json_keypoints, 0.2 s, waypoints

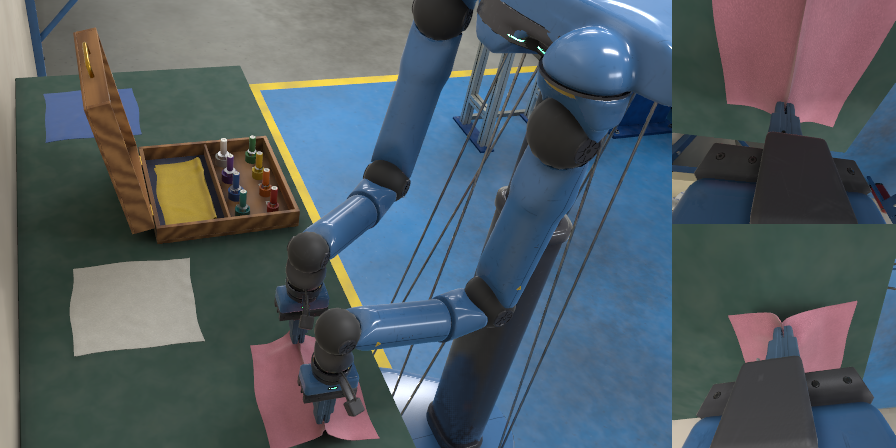R 419 65 50, 1 0 -100, -100 6 -1, 2. L 432 256 50, 2 0 -100, -100 6 -2, 2. Base. Camera 793 970 1162, -33 -70 -64, -94 33 11
{"right": {"points": [417.7, 65.1, 169.5, 430.5, 64.8, 49.7, 408.2, 66.2, 49.4]}, "left": {"points": [429.9, 255.9, 169.5, 420.8, 256.7, 49.4, 442.9, 255.3, 49.7]}, "base": [0.0, 0.0, 0.000]}

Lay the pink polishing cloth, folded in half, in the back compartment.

{"right": {"points": [414.5, 66.3, 189.7, 429.2, 65.0, 70.2, 409.3, 66.2, 69.4]}, "left": {"points": [426.7, 256.5, 190.1, 421.3, 256.6, 69.8, 441.2, 255.4, 70.6]}, "base": [0.0, 0.2, 0.000]}
